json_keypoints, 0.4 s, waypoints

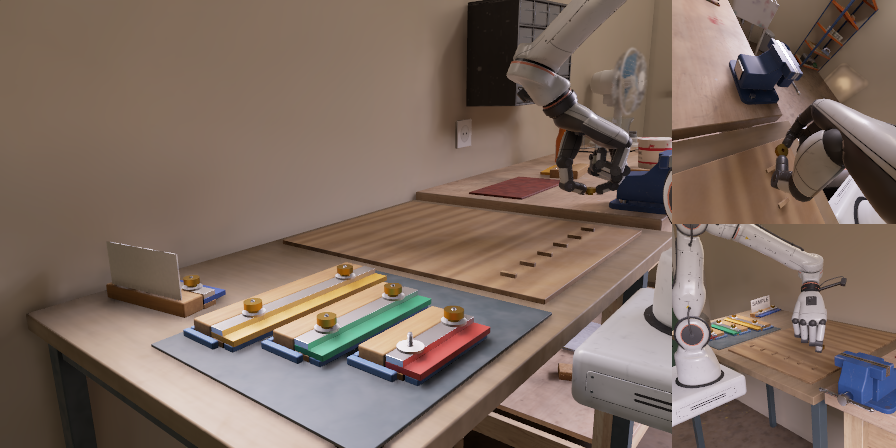R 353 -319 79, 0 0 -100, -75 -66 0, 7, tips 25 46 154, 25 85 157, 9 64 91, -14 61 81, -31 59 73. Camera -38 858 317, 67 -71 -24, -73 -68 -4
{"arm": {"points": [353.1, -319.5, 199.2, 363.5, -310.2, 79.3, 343.2, -328.0, 79.2], "thumb": [24.6, 46.3, 154.3], "index": [25.2, 85.4, 157.2], "middle": [9.2, 63.7, 91.0], "ring": [-13.9, 60.8, 80.8], "little": [-31.1, 59.0, 73.4]}}

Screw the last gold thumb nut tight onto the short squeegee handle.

{"arm": {"points": [371.1, -236.1, 221.9, 376.2, -227.4, 101.9, 366.1, -244.6, 101.9], "thumb": [25.8, 53.4, 152.1], "index": [26.3, 78.2, 154.0], "middle": [9.2, 63.7, 89.8], "ring": [-14.9, 60.8, 79.7], "little": [-30.5, 59.1, 73.0]}}
